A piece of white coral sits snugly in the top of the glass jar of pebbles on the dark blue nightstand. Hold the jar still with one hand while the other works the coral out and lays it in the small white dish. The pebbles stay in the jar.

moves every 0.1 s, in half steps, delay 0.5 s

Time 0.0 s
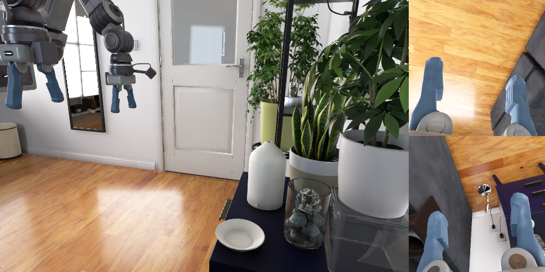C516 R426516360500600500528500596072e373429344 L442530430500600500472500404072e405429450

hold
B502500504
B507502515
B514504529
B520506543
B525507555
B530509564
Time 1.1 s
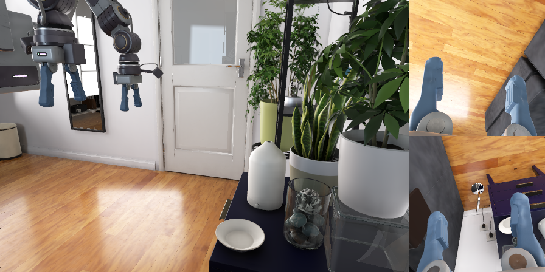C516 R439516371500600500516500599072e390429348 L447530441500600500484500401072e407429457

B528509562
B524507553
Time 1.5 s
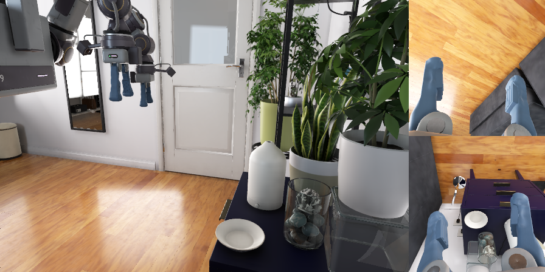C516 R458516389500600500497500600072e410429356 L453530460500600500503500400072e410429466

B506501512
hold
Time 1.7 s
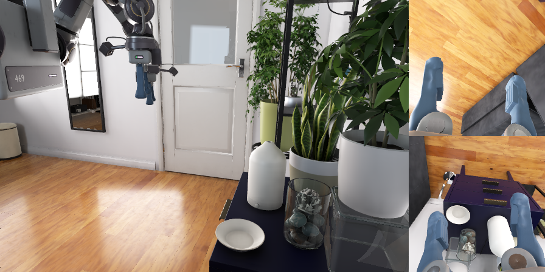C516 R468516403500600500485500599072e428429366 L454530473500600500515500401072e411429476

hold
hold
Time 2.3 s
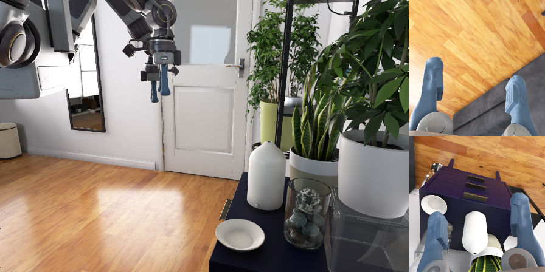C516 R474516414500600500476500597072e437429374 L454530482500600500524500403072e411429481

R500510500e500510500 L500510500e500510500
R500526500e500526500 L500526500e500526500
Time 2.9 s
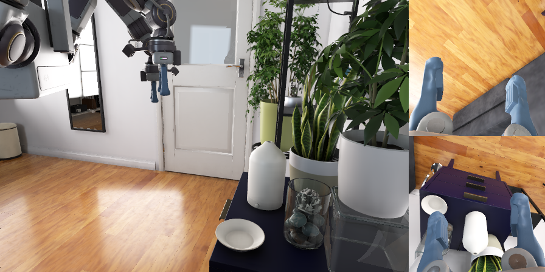C516 R474516414500600500476500597072e437429373 L454530482500600500524500403072e411429481

R500562500e503558501 L500562500e503558501
R500558500e500556500 L500558500e500556500
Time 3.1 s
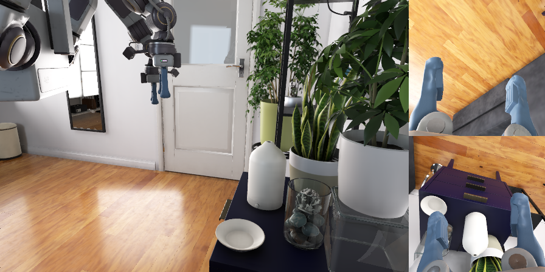C516 R474519414500600500476500597072e437432373 L454533482500600500524500403072e412432481

R500556500e500556500 L500556500e500556500
R500556500e500556500 L500554500e500556500
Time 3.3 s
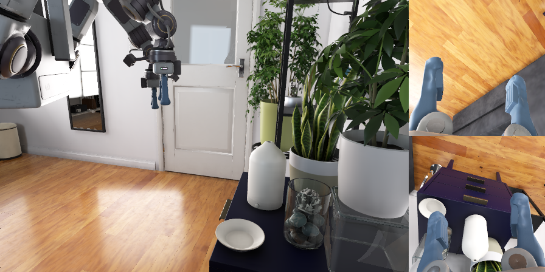C516 R474524414500600500476500597072e438436374 L454539482500600500524500403072e412437481

R500554500e500556500 L500554500e498554501
R500554500e500556500 L500554500e498554501
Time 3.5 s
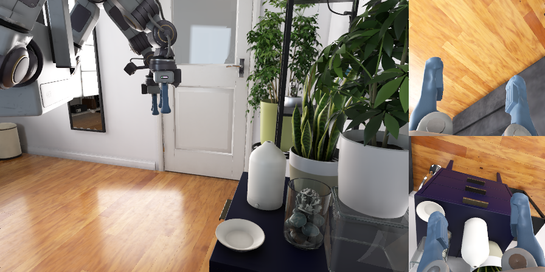C516 R474529414500600500476500597072e438441374 L454544482500600500524500403072e413442481

R500554500e497554499 L500554500e497554499
R500548500e495554498 L500548500e493552499
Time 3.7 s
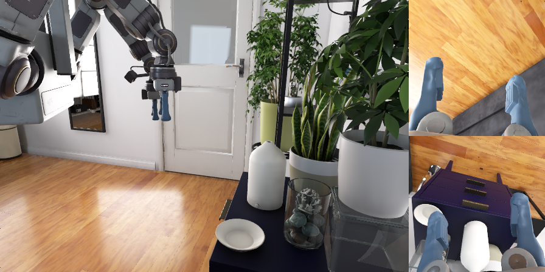C516 R474533414500600500476500597072e438443374 L454547482500600500524500403072e413444481

R500534500e492544497 L500534500e490542497
R500518500
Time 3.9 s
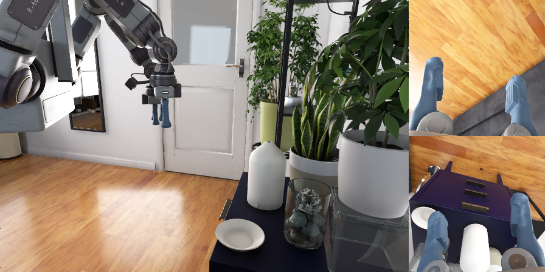C516 R474539414500600500476500597072e438450374 L454553482500600500524500403072e413451481

hold
hold
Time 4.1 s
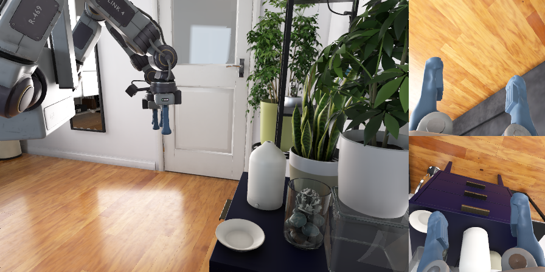C516 R474542414500600500476500597072e438452374 L454556482500600500524500403072e413453481

hold
hold
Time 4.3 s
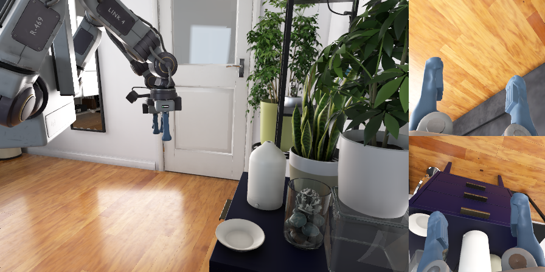C516 R474546414500600500476500597072e438459374 L454561482500600500524500403072e412459481

R521504487502514499495 L512500480496510491496
R544506476505532496488 L523498461494520479491
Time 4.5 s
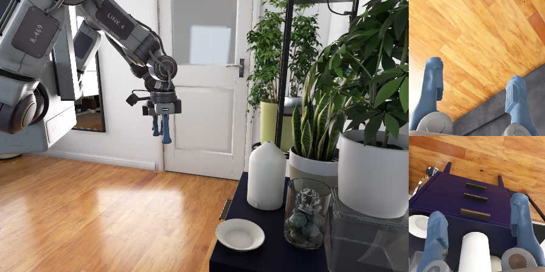C516 R474547414500600500476500597072e437460373 L454561482500600500524500403072e411460481

R574508460509552494500 L536498440490530470500
R595510447512566491480 L544496431487534462485
R609512439513576490500 L550494420486540458500
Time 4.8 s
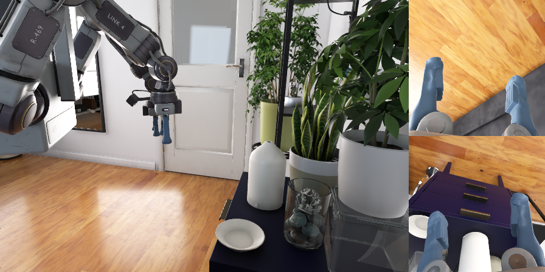C516 R474547414500600500476500597072e437460373 L454561482500600500524500403072e411460481

R616514434515582490484 L554492414483544453491
R622514432515586490500 L555492407484548450500
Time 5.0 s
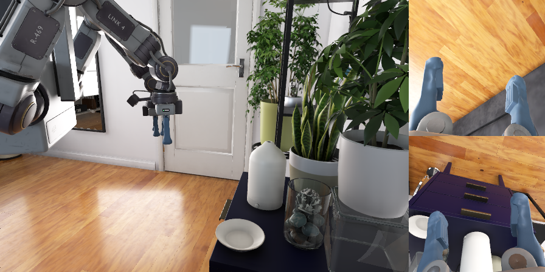C516 R477547413501600501482499598072e438461372 L456561480504600499520498402072e411460480

R624514429515586490487 L557490404482548449491
R626512428514586488500 L556490402482548449500
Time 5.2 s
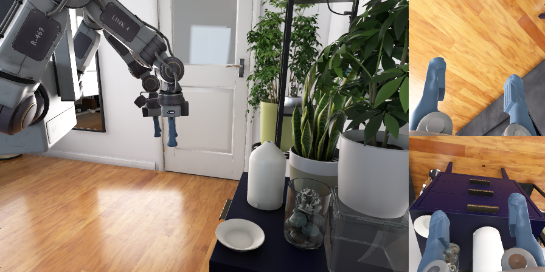C516 R484548409503600504499496600059e441462370 L459561474513599495510493401058e411460480

R630514427514586488486 L558490402481548447492
R634514425514586488500 L556490402481548447500
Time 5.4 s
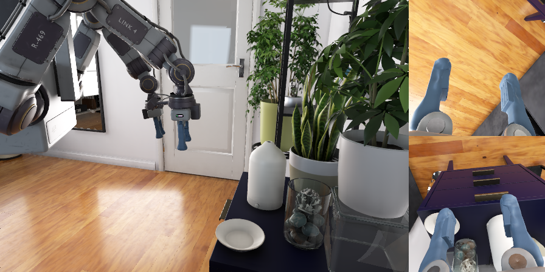C516 R493549404506600507520492598047e445465367 L463561468524596489497489401053e411460480

R639514421513586488487 L556490402483548447491
R640514420513584488500 L556488402483548447500
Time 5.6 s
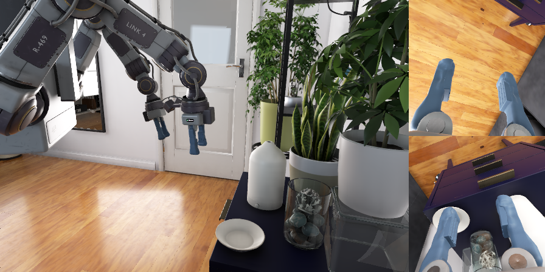C516 R500550400509599509537489592042e447466365 L467560462533593483486487402048e411460480

R637514422513580488492 L554488403483550447491
R615512433511566489500 L554488403481550447500
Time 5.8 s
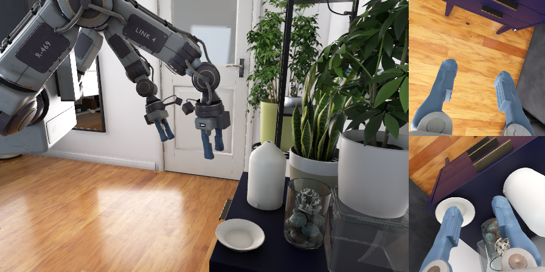C516 R510551395514599510557484580033e451470363 L471559454542587473471485405042e413462480

R588508450510552492500 L550488405482548449494
R555506470506532493500 L546490415484542455500
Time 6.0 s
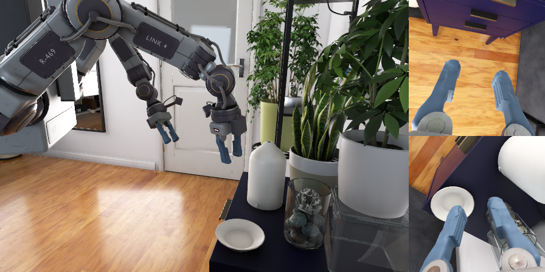C516 R524552387520598509578478559021e458477362 L477558445551576461453486413033e419465481

L538492427486538458496
L532492435488534464500
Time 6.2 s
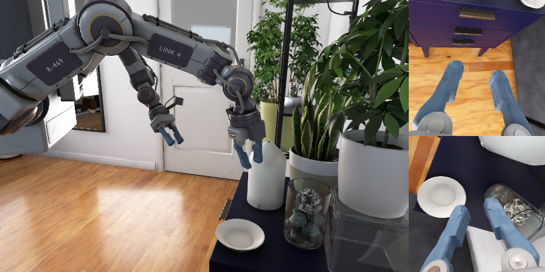C516 R535553381524597508588475539013e463485363 L481558437555567450440490420026e423470482

L527494444489530468500
L520496460491520478500
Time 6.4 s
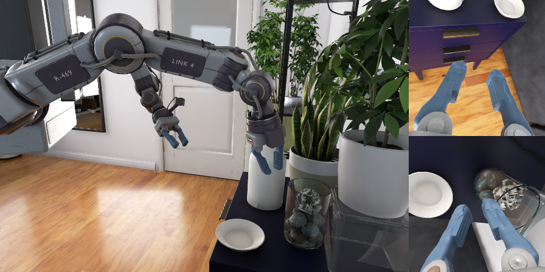C516 R543554376527596506593472523013e466492365 L486557429556556439429496430020e428475483

hold
hold
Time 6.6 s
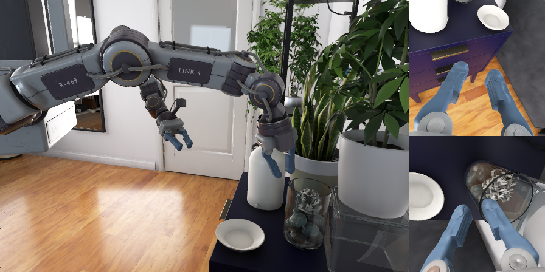C516 R546555374529596506594471517013e467496366 L489556423555547431422502438016e432480483

L501500497499502498500
L500500500
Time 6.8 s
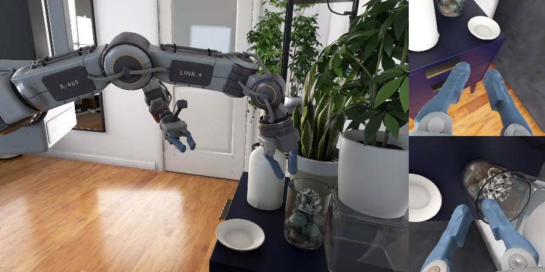C516 R547555374529595505594470517013e468496366 L491555418553540425417508445016e435485482

hold
R503508490
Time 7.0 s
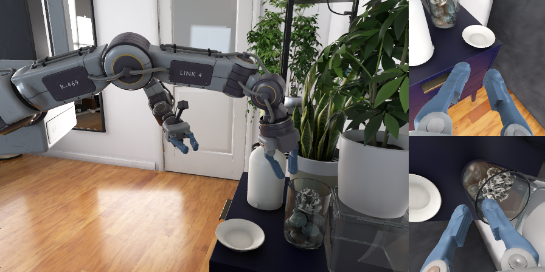C516 R547555374530595505594470516013e468496366 L493555415552536422415510448016e437488481

R508524477
R512538470
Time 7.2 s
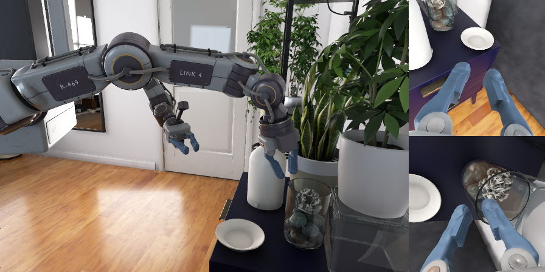C516 R547555374530595505594470517013e468496366 L493555415551536422415511449016e437488481

R510548472
R508552482
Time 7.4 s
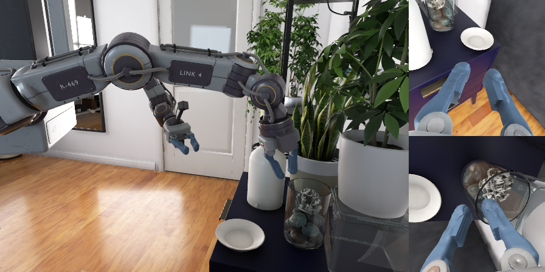C516 R547555374530595505594470517013e468496366 L493555415551536422415511449016e437488481

R503552490
R502542495
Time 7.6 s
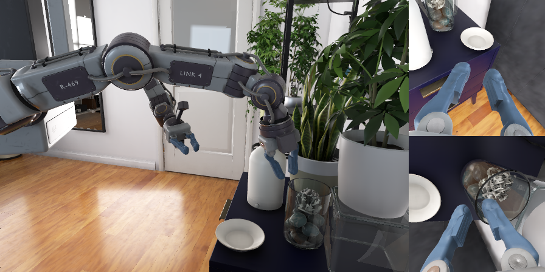C516 R547556373530595506594470517013e468497366 L493555415551536422415511449016e437488481

hold
hold
